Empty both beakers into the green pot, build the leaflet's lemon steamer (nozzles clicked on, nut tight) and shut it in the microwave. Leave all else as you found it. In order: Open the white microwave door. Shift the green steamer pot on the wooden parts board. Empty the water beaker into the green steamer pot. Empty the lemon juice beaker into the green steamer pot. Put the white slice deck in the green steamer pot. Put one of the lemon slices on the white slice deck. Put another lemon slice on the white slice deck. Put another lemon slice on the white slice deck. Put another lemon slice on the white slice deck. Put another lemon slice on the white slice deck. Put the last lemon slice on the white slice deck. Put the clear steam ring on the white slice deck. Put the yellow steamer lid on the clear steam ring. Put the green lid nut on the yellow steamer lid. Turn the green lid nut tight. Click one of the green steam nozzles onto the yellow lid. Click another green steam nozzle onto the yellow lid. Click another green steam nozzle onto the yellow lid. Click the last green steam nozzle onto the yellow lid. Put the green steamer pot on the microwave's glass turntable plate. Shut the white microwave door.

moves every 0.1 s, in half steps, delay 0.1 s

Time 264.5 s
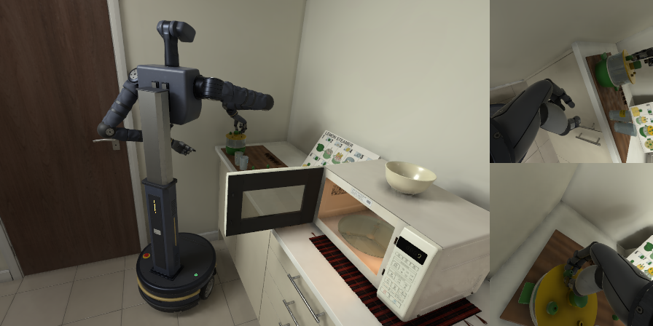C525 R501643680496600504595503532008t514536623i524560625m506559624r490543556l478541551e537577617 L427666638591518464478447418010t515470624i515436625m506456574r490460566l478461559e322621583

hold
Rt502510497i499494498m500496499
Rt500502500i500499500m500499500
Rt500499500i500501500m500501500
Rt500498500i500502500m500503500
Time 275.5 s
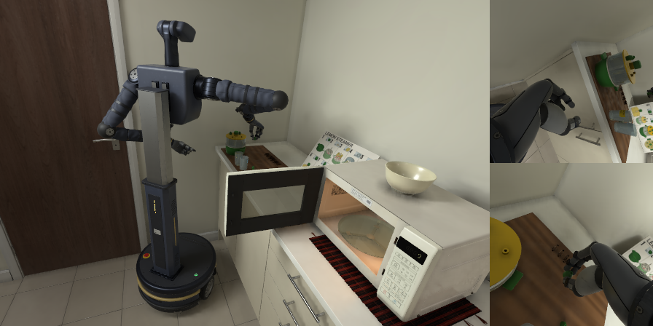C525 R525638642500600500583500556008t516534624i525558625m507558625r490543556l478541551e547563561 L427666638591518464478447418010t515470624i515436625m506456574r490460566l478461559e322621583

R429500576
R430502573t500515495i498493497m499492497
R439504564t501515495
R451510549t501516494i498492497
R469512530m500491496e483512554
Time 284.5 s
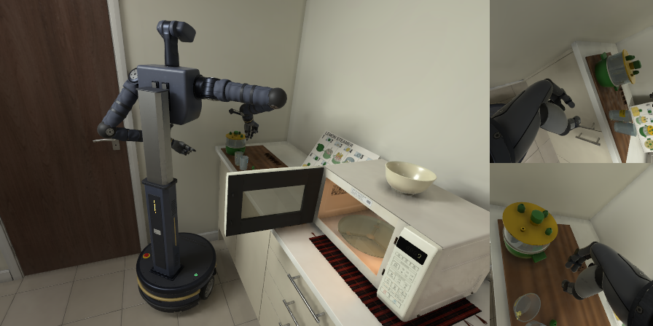C525 R517637632500600500538500592024t515527624i524567625m506566625r490540566l479539560e542558546 L427666638591518464478447418010t515470624i515436625m506456574r490460566l478461559e322621583

R524568439501468502500e476482456
R524576442501470502500e485496476
R522576443500470500500
R519574442500470500500
R518570445500470500500
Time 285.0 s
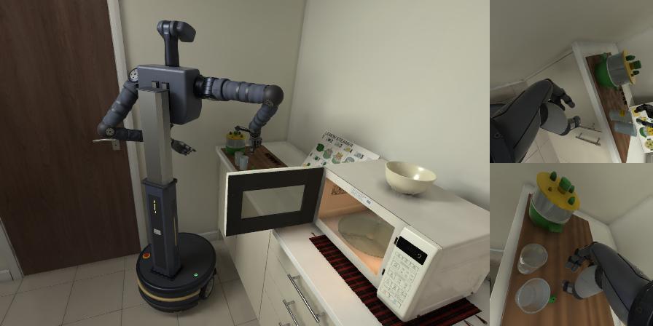C525 R524658614501600500506500600024t515527624i524567625m506566625r490540566l479539560e536554534 L427666638591518464478447418010t515470624i515436625m506456574r490460566l478461559e322621583

R516558453498476501500
R513542468498484501500
R507524483500490500500
hold
hold
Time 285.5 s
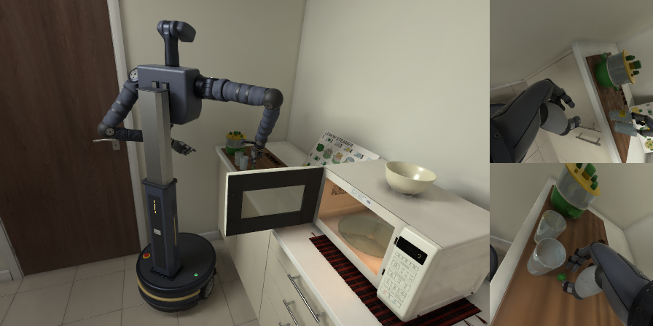C525 R526668606500600500492500600024t515527624i524567625m506566625r490540566l479539560e536557534 L427666638591518464478447418010t515470624i515436625m506456574r490460566l478461559e322621583

hold
hold
hold
hold
R500500500
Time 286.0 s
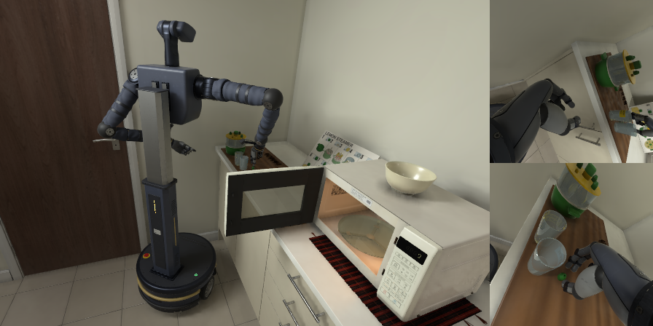C525 R526668606500600500492500600024t515527624i524567625m506566625r490540566l479539560e536557534 L427666638591518464478447418010t515470624i515436625m506456574r490460566l478461559e322621583

Re502498504
hold
Re505494509 Le500500500
hold
hold
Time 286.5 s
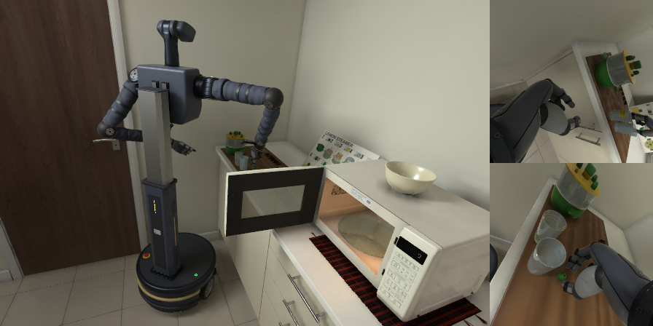C525 R526668606500600500492500600024t515527624i524567625m506566625r490540566l479539560e537556536 L427666638591518464478447418010t515470624i515436625m506456574r490460566l478461559e322621583

Re505494509 Le500502500
hold
Re504492507
hold
Re504494512
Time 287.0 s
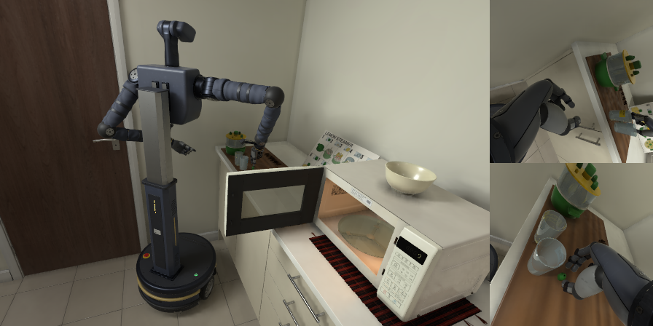C525 R526668606500600500492500600024t515527624i524567625m506566625r490540566l479539560e538555537 L427666638591518464478447418010t515470624i515436625m506456574r490460566l478461559e322621583

Re507490512
hold
Re504494512
Re507492517
hold
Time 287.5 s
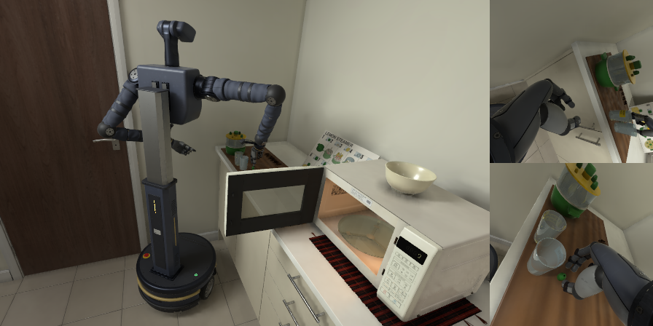C525 R526668606500600500492500600024t515527624i524567625m506566625r490540566l479539560e540553541 L427666638591518464478447418010t515470624i515436625m506456574r490460566l478461559e322621583

Re505492513
hold
Re506492515
hold
Re505494513
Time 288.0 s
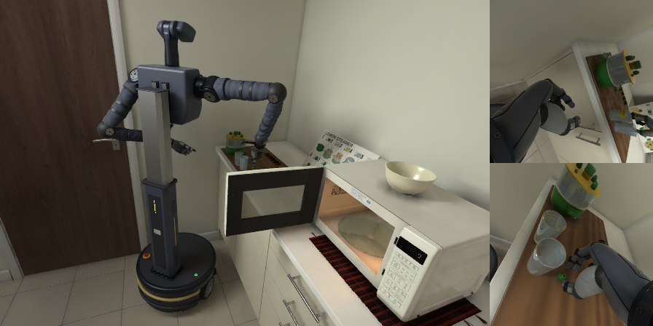C525 R526668606500600500492500600024t515527624i524567625m506566625r490540566l479539560e541552543 L427666638591518464478447418010t515470624i515436625m506456574r490460566l478461559e322621583

R501502502
R499506498
R500512500
R500518500
R500520500
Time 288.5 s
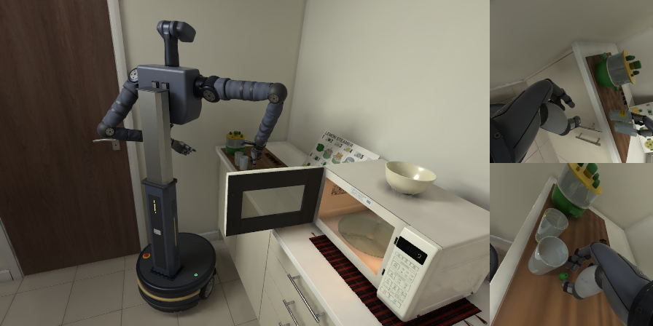C525 R526670606500600500492500600024t515527624i524567625m506566625r490540566l479539560e542552545 L427666638591518464478447418010t515470624i515436625m506456574r490460566l478461559e322621583

R498520501501502502500
R500518500
R499512498
hold
hold
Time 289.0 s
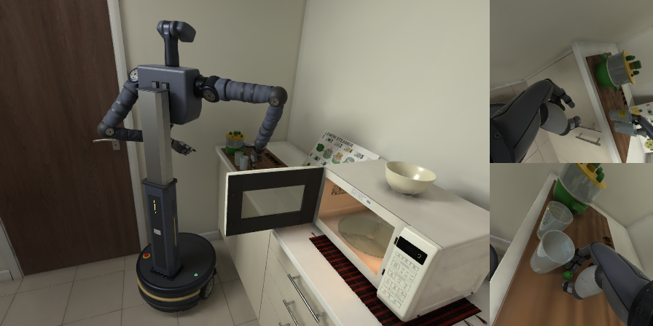C525 R526674606499600500493500600024t515527624i524567625m506566625r490540566l479539560e543556547 L427666638591518464478447418010t515470624i515436625m506456574r490460566l478461559e322621583

hold
Rt500504500i500495500m500495500
hold
Rt500504500i500495500m500495500
Rt500504500i500495500m500495500
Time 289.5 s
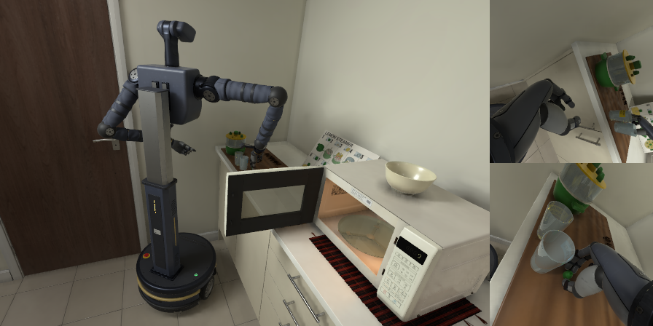C525 R526674606500600500493500600017t515531624i524562625m506562625r490540566l479539560e543556547 L427666638591518464478447418010t515470624i515436625m506456574r490460566l478461559e322621583

Ri500496500m500496500
Rt500501500
Rt500506498i499498499m500497498l500500499
Rt501513496i499495498m500494497r500500497l500500498
Rt502520493i498492497m499492496l501500497
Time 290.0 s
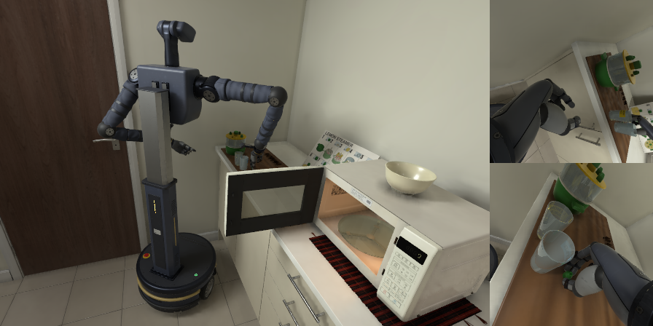C525 R526674606500600500493500600011t515533624i524559625m506559625r490540566l479539559e543556547 L427666638591518464478447418010t515470624i515436625m506456574r490460566l478461559e322621583

Rt501518494r500500497
R500496500t501517494i498490497m499491496r500500497l501501497
R501488502r500500497
R497472506500498500500l500500498
R488452516500492500500r500500497l500500498
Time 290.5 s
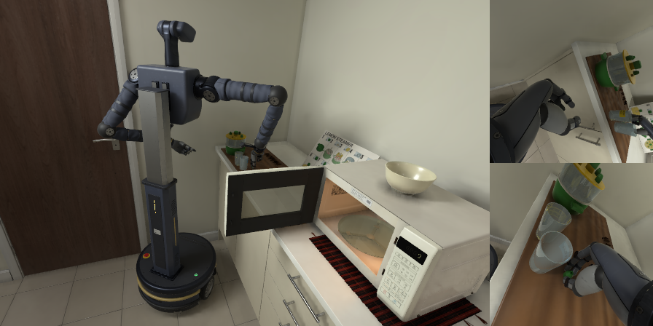C525 R526671607500600500492500600008t516535624i523558625m505558625r490540561l479539555e543554546 L427666638591518464478447418010t515470624i515436625m506456574r490460566l478461559e322621583

R481436528500488500500
R471424543500484500500r500501497l500501498
R462420552500480500500
R461420555500476500500
R463420558500476500500t500517494r500501499l500501499
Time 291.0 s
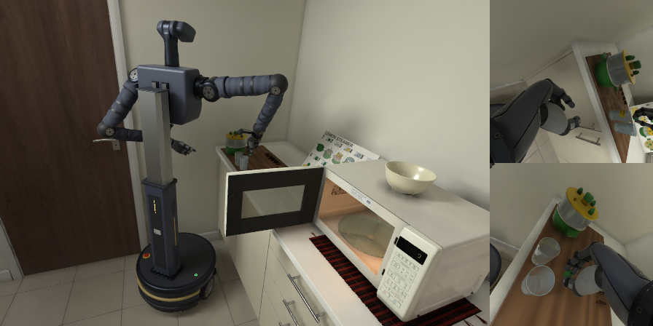C525 R519654616500600500478500598008t516535624i523558625m505558625r490541557l479540552e542543548 L427666638591518464478447418010t515470624i515436625m506456574r490460566l478461559e322621583

R462420561501478502500
R458426561501476502500
R456440566500474500500r499501499l500501499
R452462571500472500500
R447486580501468502500
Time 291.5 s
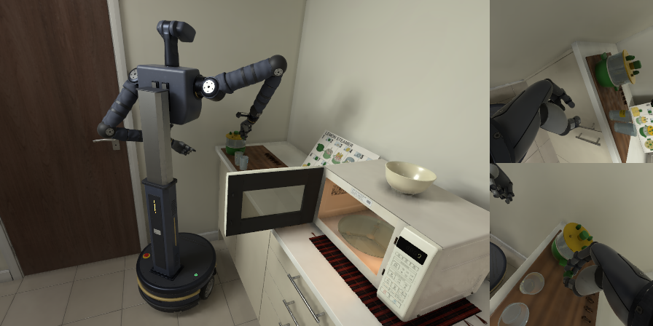C525 R508635632501600499456501590008t515535624i523558625m505558625r490542556l478542551e541524567 L427666638591518464478447418010t515470624i515436625m506456574r490460566l478461559e322621583

R445504588501466502500
R443512589503466501500
R445514584503466501500
R453516570503472501500t500516494r500501500
R468518551503480501500
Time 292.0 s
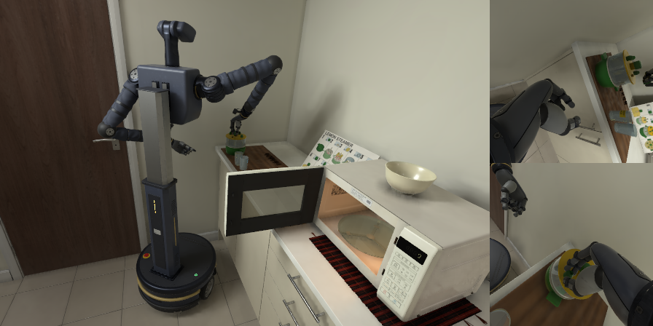C525 R492638656500600499429501570008t515535624i523558625m505558625r490542556l478542551e539527603 L427666639591518464478447418010t515470624i515436625m506456574r490460566l478461559e322621583

R487516527
R500512509503498501500
R503506501
hold
hold
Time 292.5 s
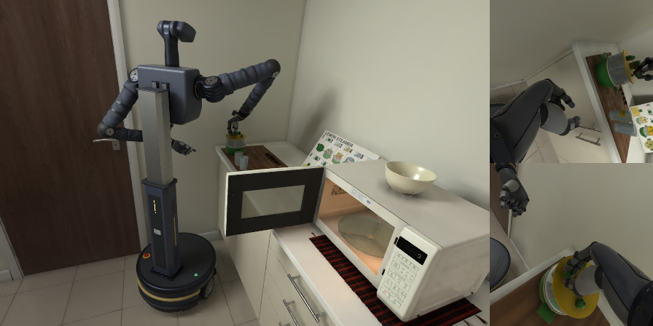C525 R490640660499600500426500567008t515535624i523558625m505558625r490543556l478542551e539530607 L427666638591518464478447418010t515470624i515436625m506456574r490460566l478461559e322621583

hold
hold
R503502501498500510500
R505506502497500520500
R507508501499500514500
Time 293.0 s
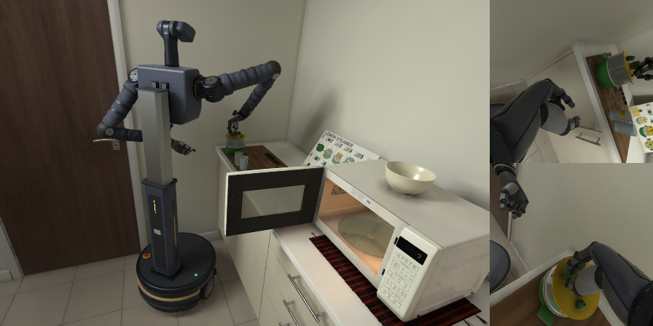C525 R490641660495600499426497567008t515535624i523558625m505558625r490543556l478542551e540532605 L427666639591518464478447418010t515470624i515436625m506456574r490460566l478461559e322621583

R504508500
R500508500501500502500
R496508502
R498510501
R500514500
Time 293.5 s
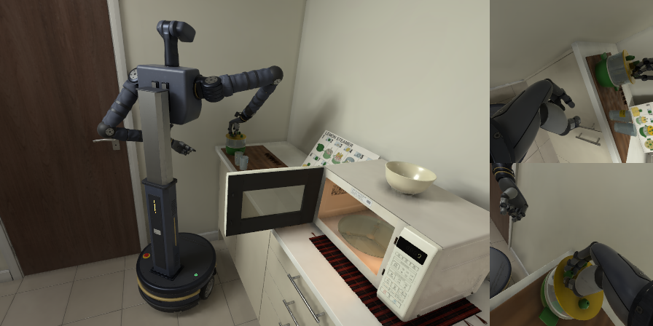C525 R490642660490599499426493567008t515535623i523558625m505558625r490543556l478542551e543538602 L427666638591518464478447418010t515470624i515436625m506456574r490460566l478461559e322621583

R503516501
Rt500517494i499491496m501493497
R500508500
R500502500
hold
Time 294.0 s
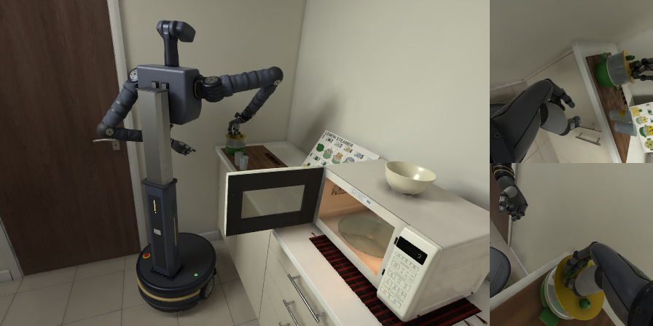C525 R490643660490599499426493567008t515535623i524557625m506558625r490543556l478542551e543539602 L427666638591518464478447418010t515470624i515436625m506456574r490460566l478461559e322621583

hold
hold
Rt500513496i498493498m499494498
Rt500504499i499498499m500498499
Rt500499500i500501500m500501500
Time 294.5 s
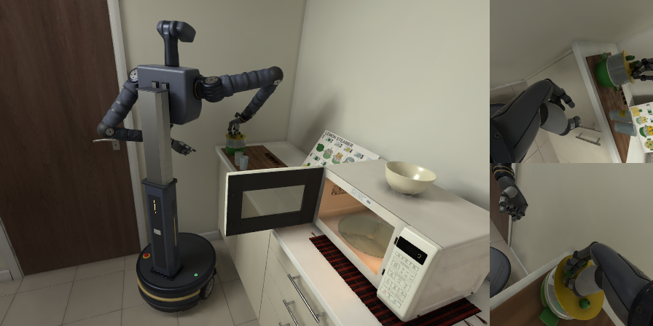C525 R490643660490599499426493567008t515535624i524558625m506558625r490543556l478542551e543539602 L427666638591518464478447418010t515470624i515436625m506456574r490460566l478461559e322621583

Rt500498500i500502500m501502500
Rt500497500i500503500m500503500
hold
Rm500502500
Rt500501500
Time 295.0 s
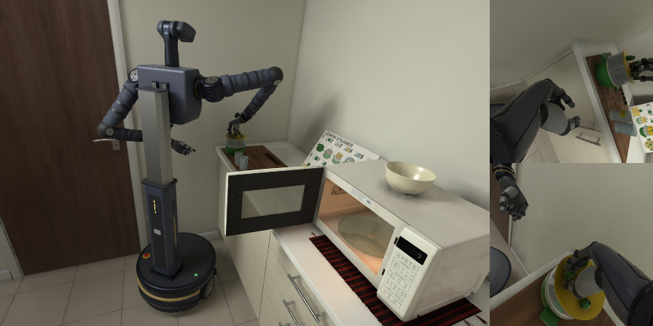C525 R490643660490599499426493567015t515531624i524561625m507562625r490543556l478542551e543539602 L427666639591518464478447418010t515470624i515436625m506456574r490460566l478461559e322621583

R500498500499500498500t500501500i500501500m500501500
R497488499501500488500t500499500i500502500m500502500r500498504l500500503
R496480500503500480500t500499500
R496484500501500486500r500499504l501498505
R497494499499500494500t500499500r500500504l500499503
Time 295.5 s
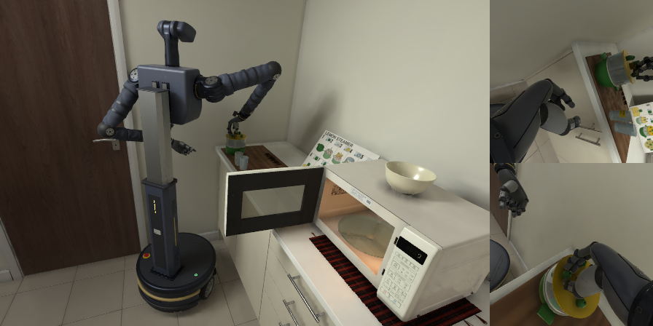C525 R490641660499600500426499567018t515531624i524563625m507564625r490541560l478542554e540532605 L427666638591518464478447418010t515470624i515436625m506456574r490460566l478461559e322621583

hold
Ri499501500r500500503l501498503
Rr500500502l501499503
Rr500500502l501499503
Rt500503500i500497500m500496500r500499502
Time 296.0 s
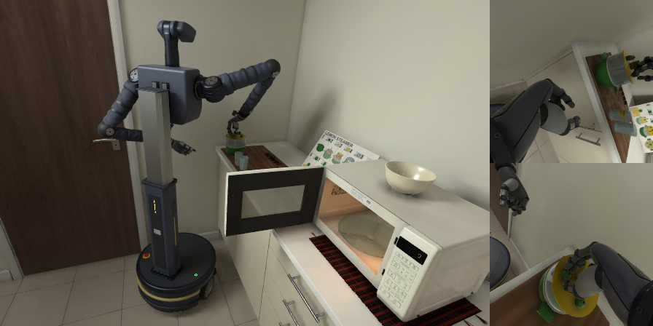C525 R490641660500600499426500567019t515530624i524564625m507564625r490541564l479539558e539530607 L427666638591518464478447418010t515470624i515436625m506456574r490460566l478461559e322621583

hold
Ri500496500m500495500
Rt500502500i500496500m500495500
Rt500502500i500496500m500495500
Rt500502501i500496500m499500500
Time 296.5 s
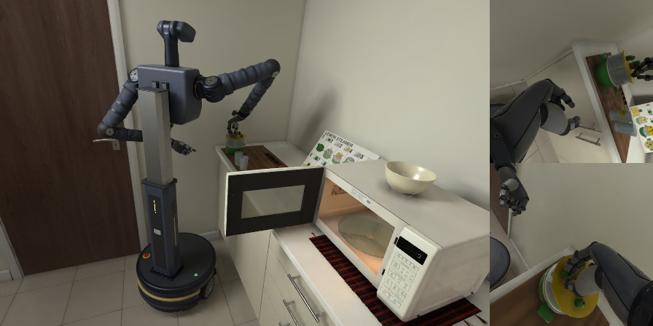C525 R490641660500600499426500567011t515533624i524559625m507559625r490540566l479539560e539530607 L427666638591518464478447418010t515470624i515436625m506456574r490460566l478461559e322621583

Rt500503501i500496501
Rt500498500i500496500
Rt501504499i500499499m500498499
Rt501508497i499497498m500495498r500500499l500500499
R500502500i499498499r500500497l500500497
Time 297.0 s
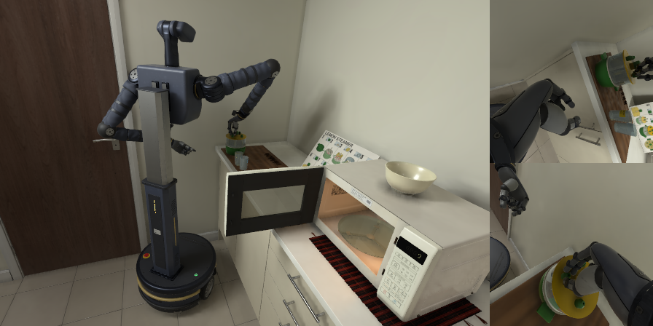C525 R490640660500600499426500567008t515534624i524556625m506558625r490540566l479539560e539530607 L427666638591518464478447418010t515470624i515436625m506456574r490460566l478461559e322621583

R500506500i499497499m500497499
R500510500r500500497
R500514500r500501498l501501498
R500518500r500501498
R502520499
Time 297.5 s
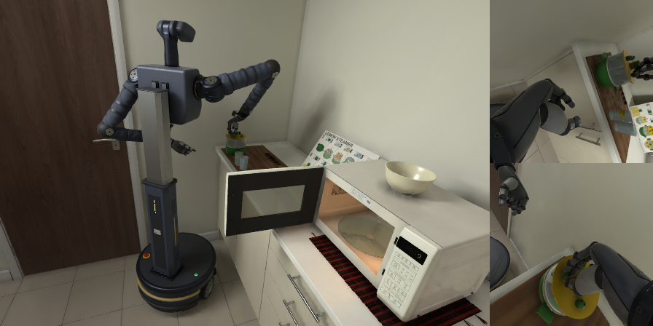C525 R490641660500600500426500567007t515535624i524556625m506557624r490541562l479540556e539531607 L427666638591518464478447418010t515470624i515436625m506456574r490460566l478461559e322621583

R503518501
hold
R502510499
R502502499
R500500500
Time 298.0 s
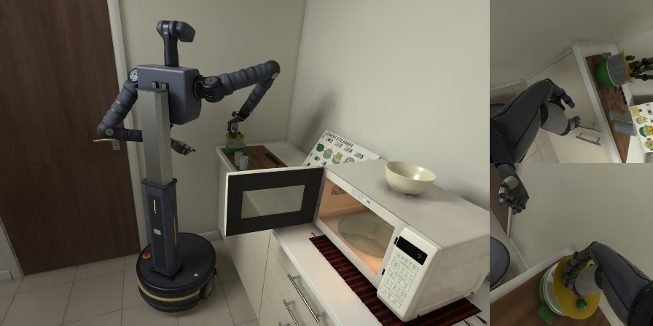C525 R490642660500600500426500567007t515535624i524556625m506557625r490541561l479540555e539532608 L427666638591518464478447418010t515470624i515436625m506456574r490460566l478461559e322621583

R500502500
hold
hold
R500502500t500503499i500498499m500498499
Rt500499500i500499500m500499500
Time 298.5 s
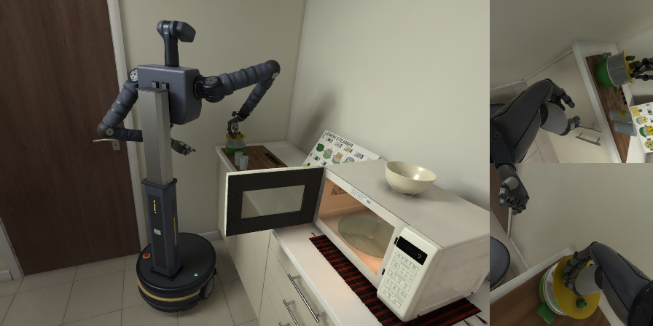C525 R490642660500600500426500567007t515535624i524556625m506557625r490541561l479540555e539531607 L427666638591518464478447418010t515470624i515436625m506456574r490460566l478461559e322621583

Rt500498500i500502500m500502500
Rt500497500i500503500m500503500
Rt500496500i500505500m500505500
Rt500494500i500508500m500507500r500500501l500500501
Rt500496500m500506500r500500502l500500502
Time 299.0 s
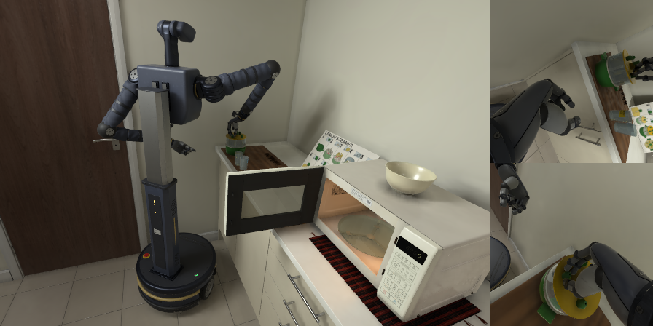C525 R490642660500600499426500567015t515531624i524560625m506561625r490541561l479540555e539531608 L427666638591518464478447418010t515470624i515436625m506456574r490460566l478461559e322621583

Rl500499503
Rr500500502
Rr500500502
R500496500r500500502l500500502
R500488500r500500502
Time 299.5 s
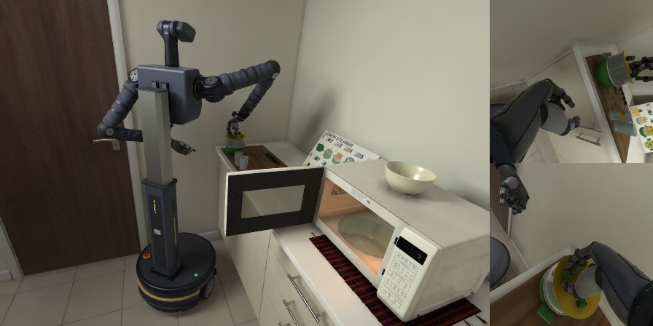C525 R490642660500600499426500567023t514528624i524566625m506566625r490541565l479539559e539531607 L427666638591518464478447418010t515470624i515436625m506456574r490460566l478461559e322621583

R500482500
R500482500
R500486500
hold
hold
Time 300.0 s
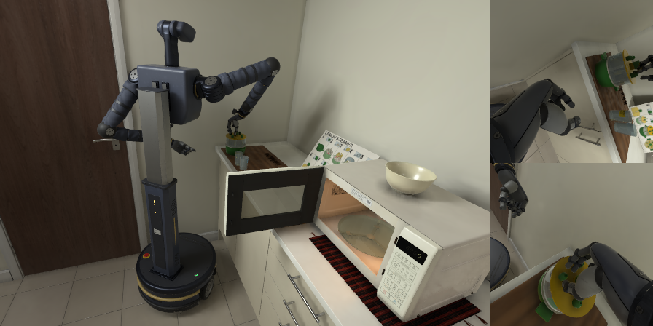C525 R490638660500600500426500567023t514527624i524566625m506566625r490541566l478539560e538528606 L427666638591518464478447418010t515470624i515436625m506456574r490460566l478461559e322621583

R500500500
hold
B498500500
B490500500
B479500498
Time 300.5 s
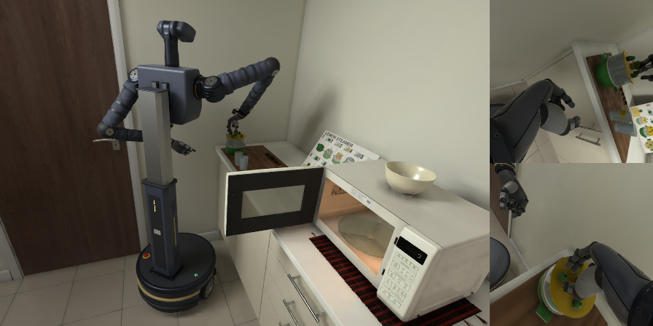C525 R489639660500600499425501566023t514527624i524566625m506566625r490541566l478539560e537528606 L426666638592518465479447418010t515470624i515436625m506456574r490460566l478461559e321621580

B467500492
B457501486
B449502486
B442502487
R499500498 B437503490
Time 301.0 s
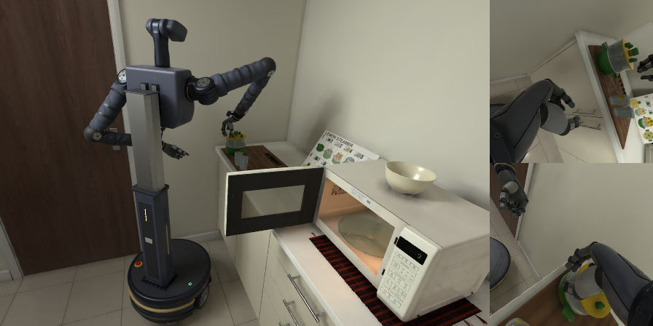C525 R482638640500600499425501566023t514527624i524566625m506566625r490541566l478539560e531528590 L419666618592518465479447418010t515470624i515436625m506456574r490460566l478461559e315621563

B434503491
B434503494
B435503496
B439503498
B445503500
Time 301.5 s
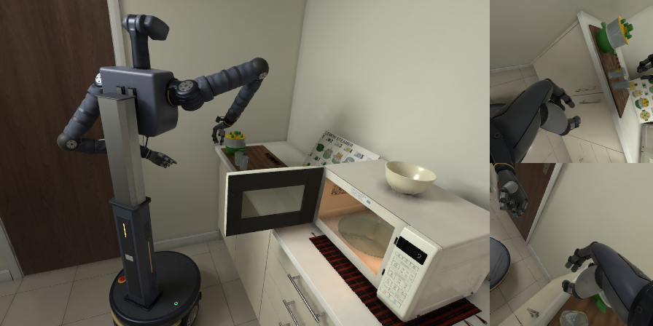C525 R470638605500600500426500567023t514527624i524566625m506566625r490541566l478539560e520528555 L407666584591518463478447418010t515470624i515436625m506456574r490460566l478461559e303621532

B452502502
B461502504
B472502504
B484502503
B495502502
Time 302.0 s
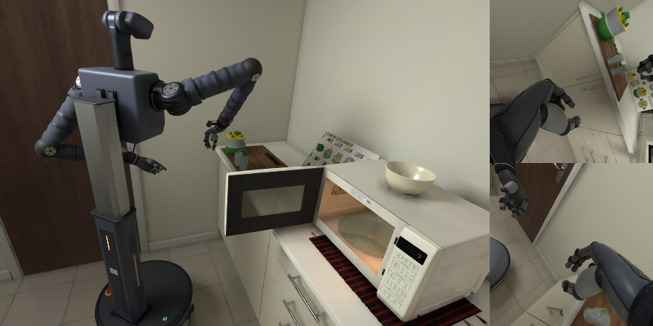C525 R463638584500600500426500568023t514527624i524566625m506566625r490541566l478539560e511528532 L399665563591518463477447418010t515470624i515436625m506456574r490460566l478461559e294621510

B507502491
B518502474
R503502505 B528501454
R505502502 B536500437
L505500502 B542499427
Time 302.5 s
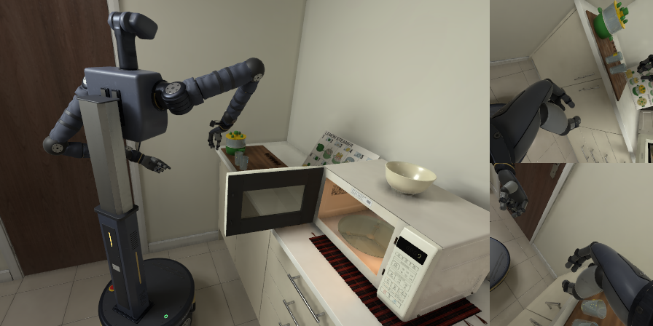C525 R473638587500600499433501574023t514528624i524566625m506566625r490541566l478539560e516528528 L408666572587518455470447421010t515470624i515436625m506456574r490460566l478461559e299621527

R504502500500502500500 B546498421
B549497418
R502500499 B548497420
B544497426
B539497435
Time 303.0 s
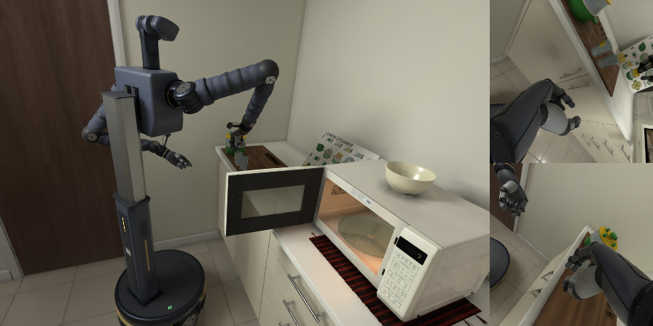C525 R503638582500600499455501589023t514528624i524566625m506566625r490541566l478539560e528528514 L436666584573518434451447431010t515470624i515436625m506456574r490460566l478461559e318621569

R498498496 B532498447
R496498497 B522498462
B511499479
R493498499
R493496499502498499500 L492500498
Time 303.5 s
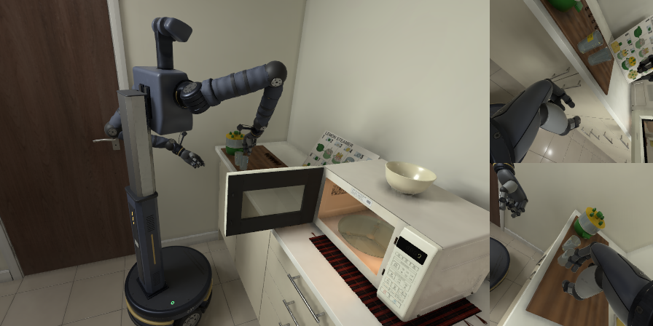C525 R515639577500600499465501594023t514528624i524566625m506566625r490541566l478539560e532528506 L449666587564518426443447438010t515470624i515436625m506456574r490460566l478461559e329621585

hold
hold
hold
hold
L500498500
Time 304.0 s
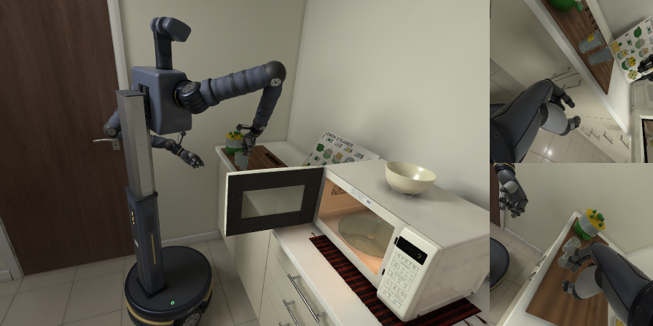C525 R514638577500600500464500593023t514528624i524566625m506566625r490541566l478539560e532528506 L448666587565518426443447437010t515470624i515436625m506456574r490460566l478461559e329621585

hold
hold
Rm500501501 B500500500
Rt501498501i500504501m500499500
Rt500488503i498515503m499489491
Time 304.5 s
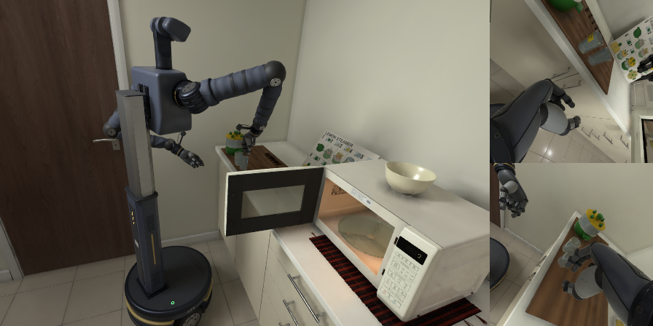C525 R514638577500600500464500593024t514527624i524566625m506566625r490541566l478539560e532528507 L448666587565518426443447437010t515470624i515436625m506456574r490460566l478461559e329621585

Rt500474502i497528502m499478473
Rt500466499i494532498m500480459
Rt500472497i494525496m501490461
Ri494513496m501497479
Rt500493498
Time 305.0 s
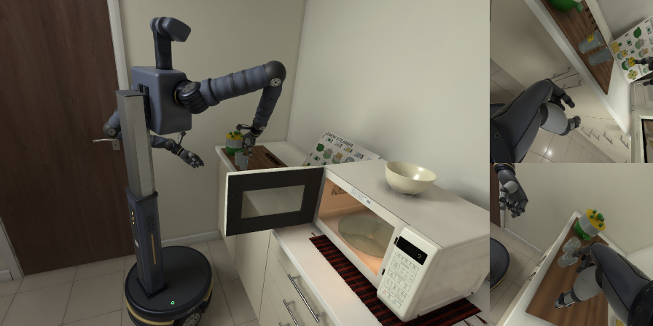C525 R514638577500600500464500593067t515492624i517604625m506543580r490541566l478539560e532528507 L448666586565518426443447437010t515470624i515436625m506456574r490460566l478461559e329621585

Rm500500496
hold
hold
hold
hold
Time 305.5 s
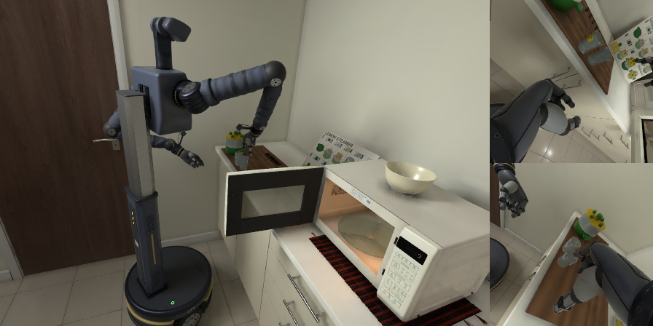C525 R514638577500600500464500593071t515488623i515604624m506543574r490541566l478539560e532528507 L448666587565518426443447437010t515470624i515436625m506456574r490460566l478461559e329621585

hold
hold
hold
hold
hold
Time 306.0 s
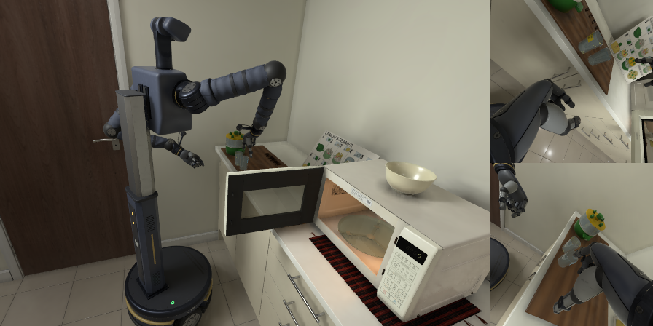C525 R514638577500600500464500593071t515488623i515604624m506543574r490541566l478539560e532528507 L448666587565518426443447437010t515470624i515436625m506456574r490460566l478461559e329621585

hold
hold
hold
hold
hold
